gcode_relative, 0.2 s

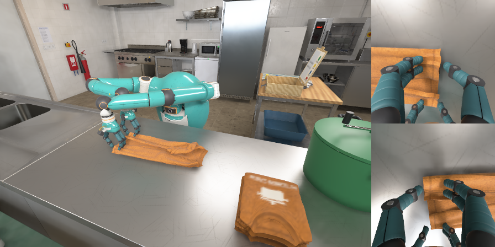R 413 -151 31, 0 6 -100, 0 100 6, 41, tips 0 -30 146, 12 29 147, -12 28 147. L 551 -150 31, 1 5 -100, 1 -100 -5, 40, tips 0 29 146, 12 -28 146, -12 -28 147. Base. Camera 1145 450 576, -83 -30 -48, -34 94 -1

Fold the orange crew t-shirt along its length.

T1 G91 G1 X0.5 Y0.3 Z-7.3 A0.4 B0.0 C0.0 S41.2
T2 G91 G1 X0.1 Y-0.1 Z-7.0 A0.5 B0.1 C-0.1 S40.3
